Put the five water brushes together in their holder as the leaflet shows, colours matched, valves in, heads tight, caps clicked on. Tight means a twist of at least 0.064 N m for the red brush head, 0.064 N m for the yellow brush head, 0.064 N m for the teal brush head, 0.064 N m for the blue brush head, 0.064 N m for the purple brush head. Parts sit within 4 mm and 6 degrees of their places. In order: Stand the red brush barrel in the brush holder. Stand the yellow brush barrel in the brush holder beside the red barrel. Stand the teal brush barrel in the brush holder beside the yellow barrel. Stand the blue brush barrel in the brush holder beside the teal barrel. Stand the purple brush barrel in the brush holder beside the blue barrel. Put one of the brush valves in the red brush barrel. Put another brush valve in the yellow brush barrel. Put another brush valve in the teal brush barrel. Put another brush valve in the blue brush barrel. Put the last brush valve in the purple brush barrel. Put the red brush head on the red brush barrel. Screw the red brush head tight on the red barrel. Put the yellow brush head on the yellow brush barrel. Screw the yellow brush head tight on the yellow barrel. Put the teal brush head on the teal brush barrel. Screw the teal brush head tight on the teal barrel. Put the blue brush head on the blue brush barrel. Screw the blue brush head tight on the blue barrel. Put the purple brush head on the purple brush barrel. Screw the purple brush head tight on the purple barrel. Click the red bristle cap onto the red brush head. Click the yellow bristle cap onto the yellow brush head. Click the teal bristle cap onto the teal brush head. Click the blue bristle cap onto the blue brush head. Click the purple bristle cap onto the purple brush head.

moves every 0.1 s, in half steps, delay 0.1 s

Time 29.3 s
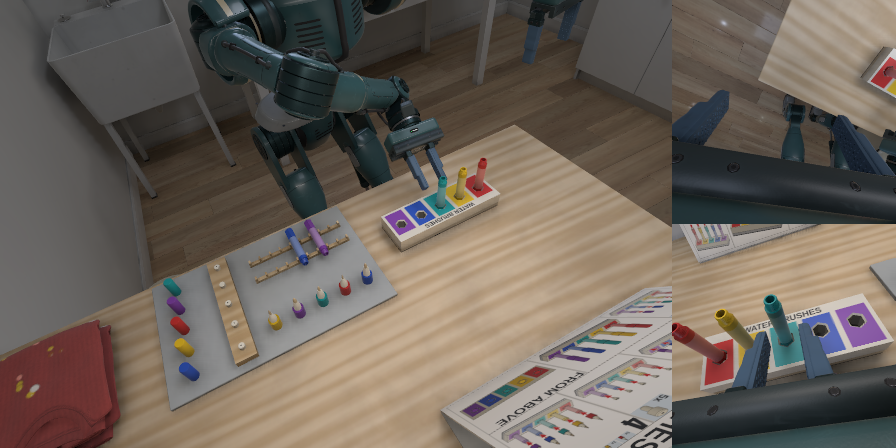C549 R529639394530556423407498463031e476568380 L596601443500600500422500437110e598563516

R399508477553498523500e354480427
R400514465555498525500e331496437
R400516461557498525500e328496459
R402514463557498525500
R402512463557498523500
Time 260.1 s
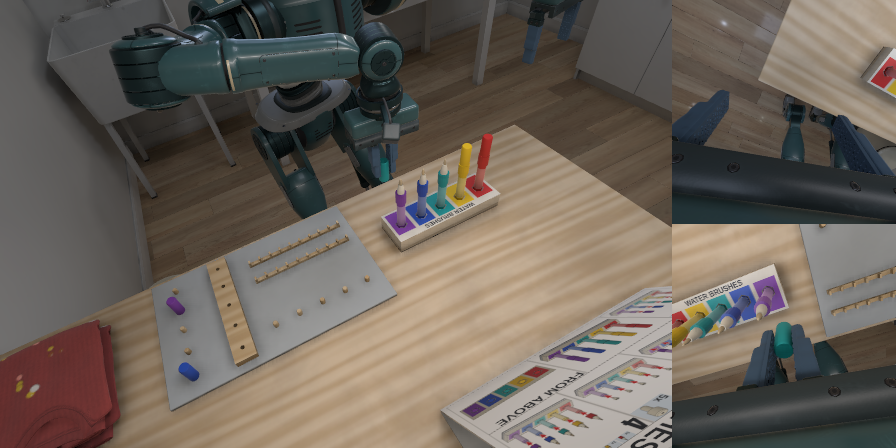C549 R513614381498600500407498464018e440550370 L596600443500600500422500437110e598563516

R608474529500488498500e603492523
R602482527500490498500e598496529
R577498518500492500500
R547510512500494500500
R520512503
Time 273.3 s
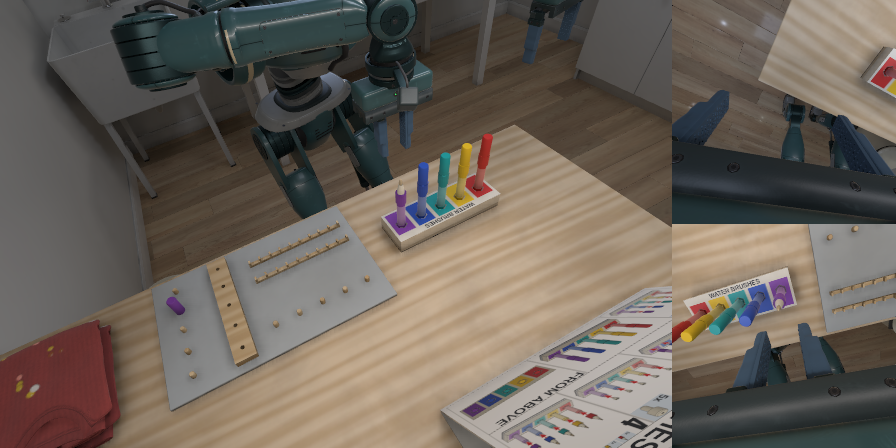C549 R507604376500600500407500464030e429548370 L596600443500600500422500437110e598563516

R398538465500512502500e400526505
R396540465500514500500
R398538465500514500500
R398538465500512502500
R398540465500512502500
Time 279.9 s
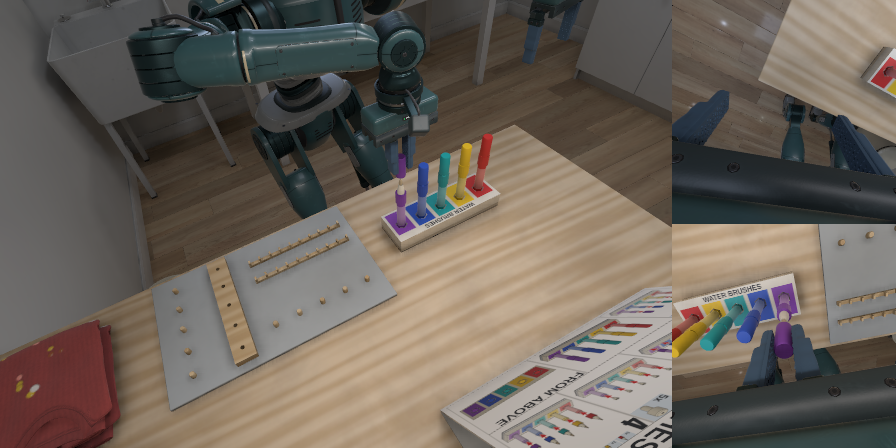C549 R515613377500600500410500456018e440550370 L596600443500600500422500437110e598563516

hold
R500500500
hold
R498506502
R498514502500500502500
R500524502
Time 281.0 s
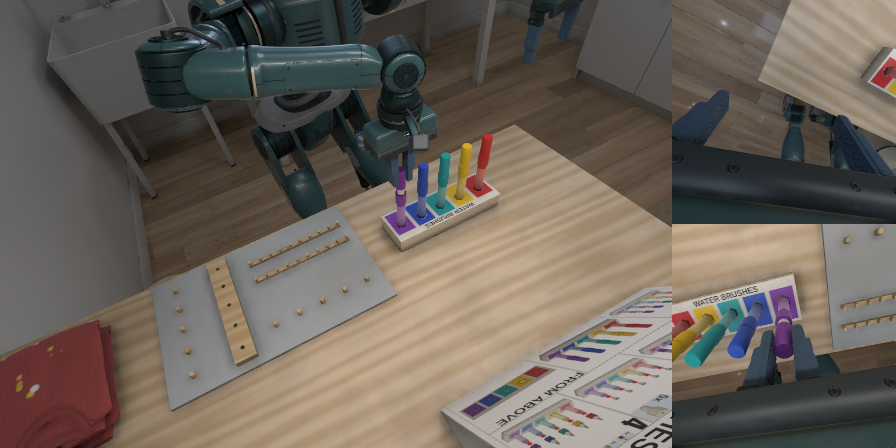C549 R514622377498600500410498456018e441554369 L596600443500600500422500437110e598563516

R500520500
hold
hold
R498510498
R498506498500500500513
R498504500
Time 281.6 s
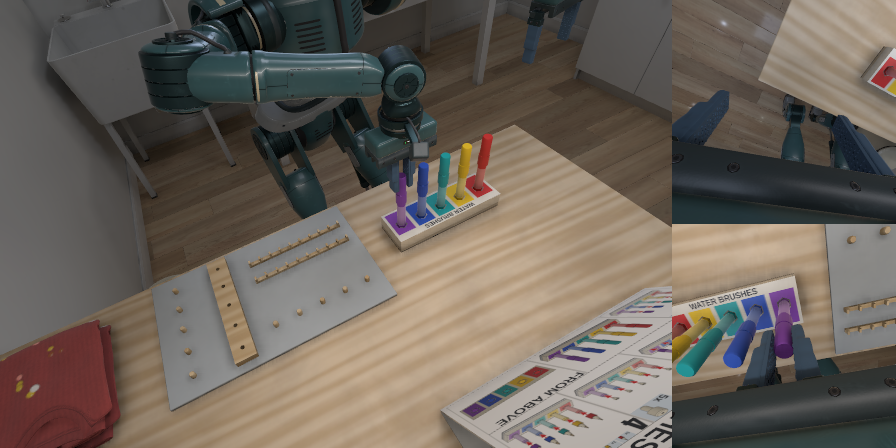C549 R515624377499600499410499456018e442554369 L596600443500600500422500437110e598563516

R500500500
R500494500
R500490500
R500474500
R496454500
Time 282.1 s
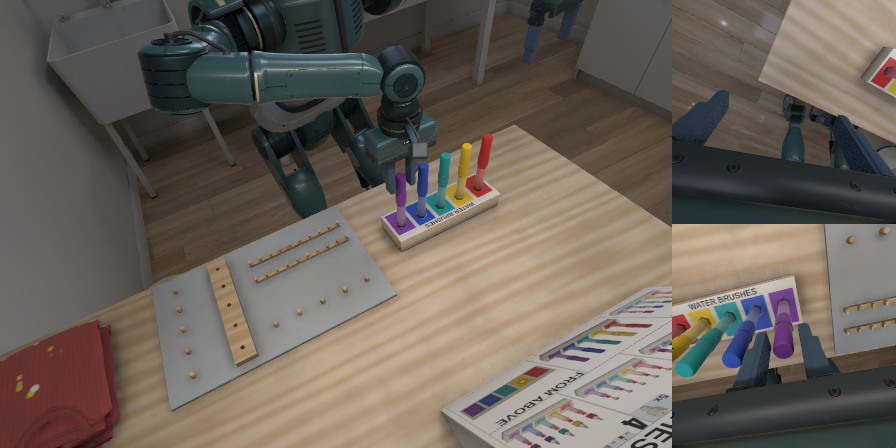C549 R514623377499600499410499456031e441554369 L596600443500600500422500437110e598563516

R478438497
R454436494
R427454490
R409474489e408494505
R403488487
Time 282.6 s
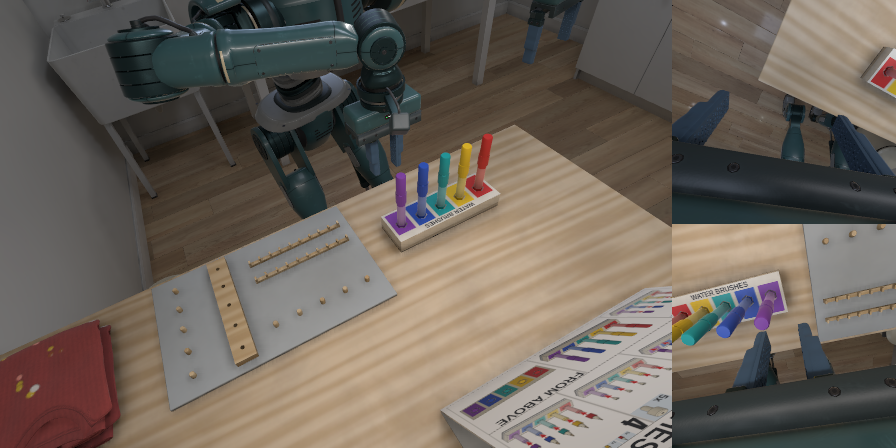C549 R503610375499600499410499456031e426550370 L596600443500600500422500437110e598563516

R407494489
R425498492
R450498493
R476498495
R492500498
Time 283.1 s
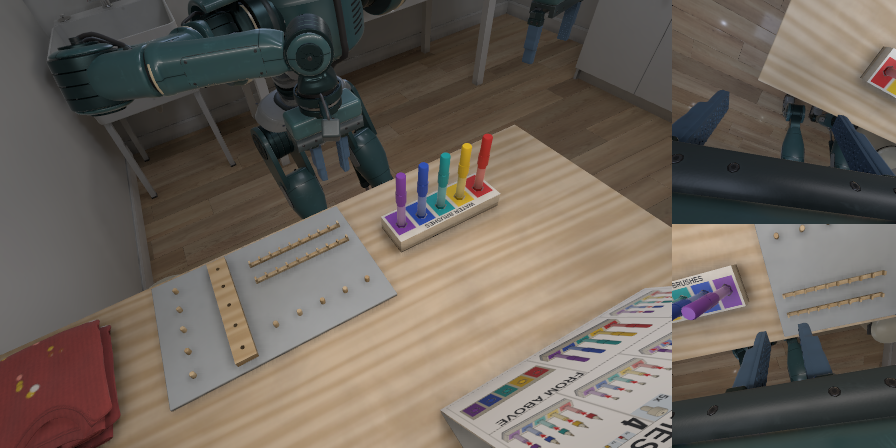C549 R484608373499600500410499456031e409553372 L596600443500600500422500437110e598563516

hold
hold
hold
hold
hold
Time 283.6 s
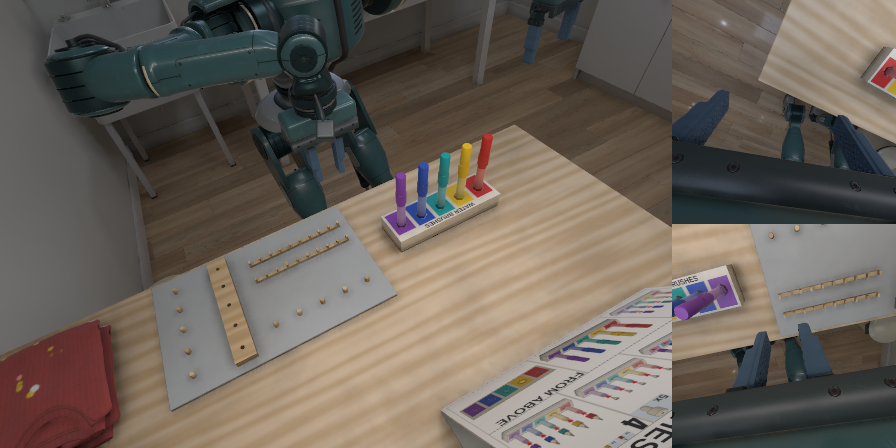C549 R484608373499600500410499456031e409553372 L596600443500600500422500437110e598563516

hold
hold
hold
hold
hold
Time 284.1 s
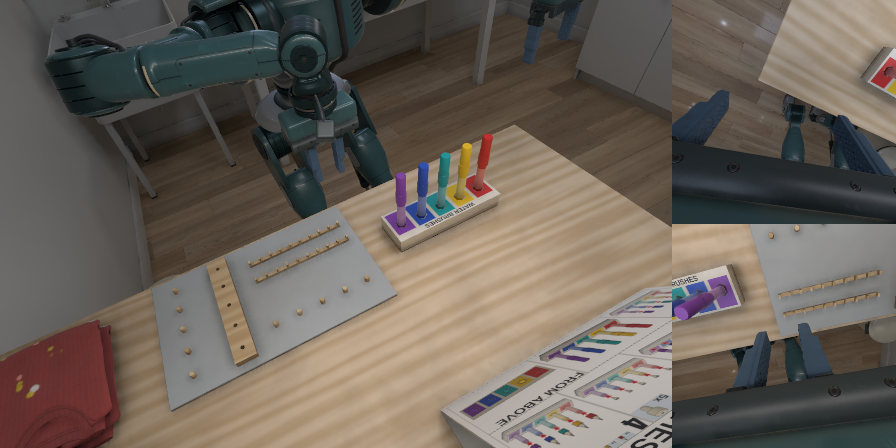C549 R484608373499600500410499456031e409553372 L596600443500600500422500437110e598563516

done
